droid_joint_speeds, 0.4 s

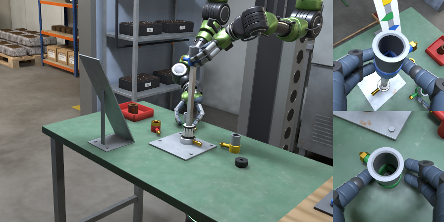R joints -1 -7 57 68 -62 1, 403 -76 25, 60 35 -72, 52 -86 1, 43, tips 0 -31 145, 12 30 146, -12 30 146. L joints -2 -2 102 61 -93 38, 527 38 316, 57 -52 -64, -68 -74 0, 31, tips 0 24 145, 12 -24 147, -12 -24 146. Torso joints 793. Base. Camera 1544 848 563, -70 -64 -32, -69 73 5

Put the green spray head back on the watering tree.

[0.00, 0.00, -0.01, 0.00, 0.00, 0.00, 0.86, 0.000, 0.017, -0.006, 0.000, -0.010, -0.004, 0.000, -0.009, -0.004, 0.00, 0.03, -0.47, 0.00, 0.22, -0.38, 0.87, 0.000, 0.000, 0.000, 0.000, 0.000, 0.000, 0.000, 0.000, 0.000, 0.000, 0.000, 0.000, 0.000]
